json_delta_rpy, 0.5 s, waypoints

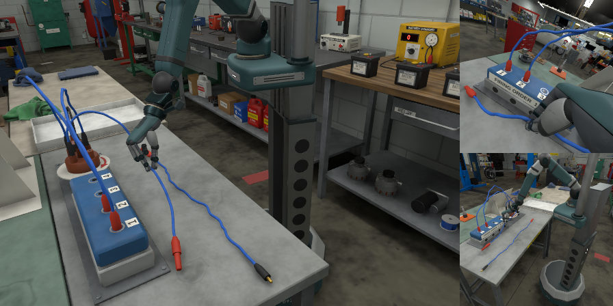R 478 424 962, -12 28 -95, 94 34 -2, 0, tips 15 35 125, 16 53 126, 6 45 63. Base. Camera 415 1296 1414, -17 -88 -45, -98 21 -5

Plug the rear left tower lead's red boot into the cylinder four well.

{"arm": {"position": {"x": -10.0, "y": 10.4, "z": -66.0}, "rotation": {"roll": -0.4, "pitch": -0.6, "yaw": 2.2}, "thumb": {"thumb_x": 2.0, "thumb_y": 13.9, "thumb_z": -4.9}, "index": {"index_x": 2.1, "index_y": -13.9, "index_z": -4.7}, "middle": {"middle_x": 0.0, "middle_y": 0.0, "middle_z": -0.1}}}
